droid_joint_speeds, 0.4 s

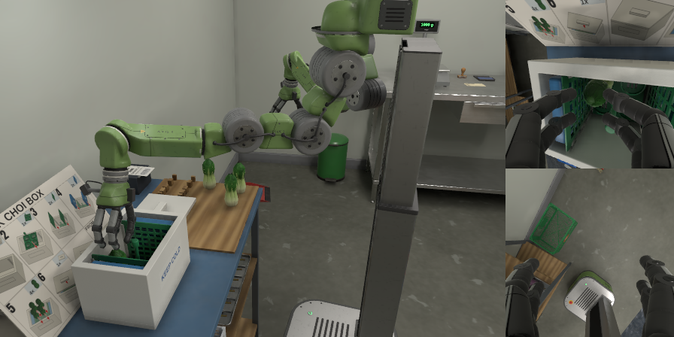R joints 46 -32 89 58 131 133 -135, 361 -485 187, 10 -11 -99, -77 -64 -1, 126, tips 18 -74 147, 18 74 147, -18 74 147, -18 -74 147. L joints 29 24 60 14 18 -109 103, 552 538 173, -4 32 -95, 12 -94 -32, 33, tips 19 24 146, 18 -25 146, -18 -26 146, -18 25 146. Torso joints 814. Base. Camera -26 1199 759, 28 -86 -44, -95 -31 -1

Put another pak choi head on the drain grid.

[0.00, 0.00, 0.00, 0.00, 0.00, 0.00, 0.00, 0.00, 0.000, 0.000, 0.000, 0.000, 0.000, 0.000, 0.000, 0.000, 0.000, 0.000, 0.000, 0.000, -0.15, -0.51, 0.78, -0.08, 0.49, -0.47, 0.36, 0.71, 0.000, 0.001, 0.003, 0.000, -0.003, 0.003, 0.000, 0.001, 0.003, 0.000, 0.004, 0.002, 0.000, 0.000, 0.000, 0.000]
